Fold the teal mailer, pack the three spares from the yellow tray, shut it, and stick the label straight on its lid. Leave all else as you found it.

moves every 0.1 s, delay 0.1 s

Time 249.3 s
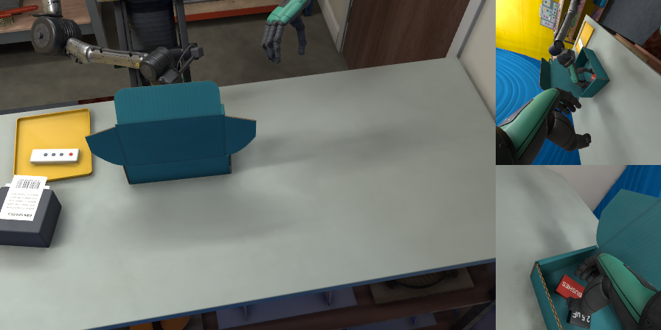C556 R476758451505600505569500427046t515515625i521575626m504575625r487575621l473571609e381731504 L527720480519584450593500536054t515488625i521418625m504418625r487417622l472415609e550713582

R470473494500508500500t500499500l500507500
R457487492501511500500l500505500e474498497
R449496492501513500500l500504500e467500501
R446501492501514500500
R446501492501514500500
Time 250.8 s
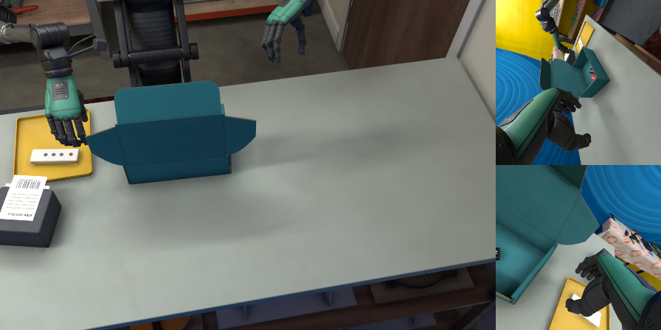C556 R405744443507600500510500400054t515512625i521581626m504581625r487581621l473584609e336729517 L527720480519584449593500536054t515488625i521418625m504418625r487417622l472415609e550713582

R457531496501505500500
R463535497
R477525498
hold
R499503499
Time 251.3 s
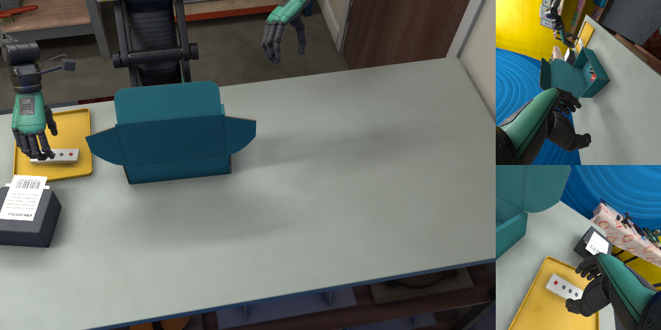C556 R385756442507600500502500400054t515512625i521581626m504581625r487581621l473584609e325727528 L527719480519584449593500536054t515488625i521418625m504418625r487417622l472415609e550713582

hold
hold
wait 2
R500503499
hold
hold
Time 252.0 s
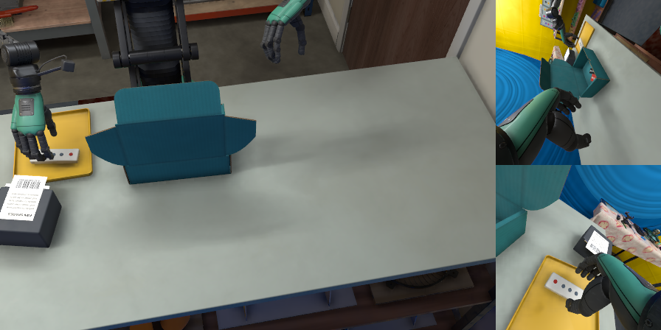C556 R385756442507600500502500400054t515512625i521581626m504581625r487581621l473584609e325727528 L527719480519584449593500536054t515488625i521418625m504418625r487417622l472415609e550713582

hold
R499514498m500501500r500501500
R500526498500499500500
R500530499
R499524499
